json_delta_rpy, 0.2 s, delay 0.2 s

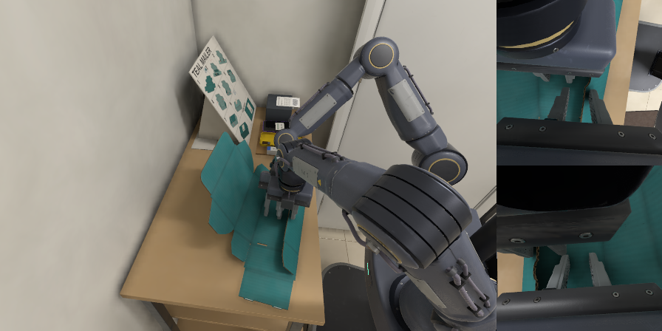R 468 3 18, -4 58 -81, 100 8 1, 30. L 428 19 59, 0 -1 -100, -100 -7 0, 30. Base. Camera 387 474 680, 23 -68 -70, -95 -33 0

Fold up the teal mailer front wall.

{"left": {"position": {"x": -3.7, "y": -0.5, "z": 2.9}}}
